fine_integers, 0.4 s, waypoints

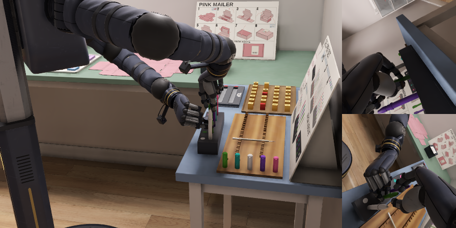R 419 -299 129, 12 -2 -99, 17 98 0, 20, tips 15 30 125, 24 64 125, 7 65 125, -10 41 66, -21 39 59. L 416 -297 68, 70 -67 -26, 69 72 0, 0, tips 15 -38 123, 16 -56 125, 7 -45 63, -10 -42 56, -22 -42 51. Base. Camera -205 -1308 615, 40 83 -39, 89 -45 -5
41927,-29861,12948,2631,30046,-150,1989,1487,2950,12461,2401,6424,12517,664,6455,12543,-965,4051,6563,-2112,3948,5923,41619,-29688,6759,6946,17328,-5309,0,1470,-3792,12347,1613,-5613,12510,663,-4469,6319,-1045,-4192,5614,-2194,-4152,5099,0,0,0

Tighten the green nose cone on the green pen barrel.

41782,-30048,12866,-7002,27680,996,1971,1446,2973,12436,2428,6492,12500,660,6391,12541,-966,4050,6556,-2090,3952,5932,41711,-29699,6777,6871,17347,-5248,41,2004,-7018,10616,2299,-2410,10666,659,-4473,6312,-975,-4134,5665,-2116,-4056,5147,0,-4,0
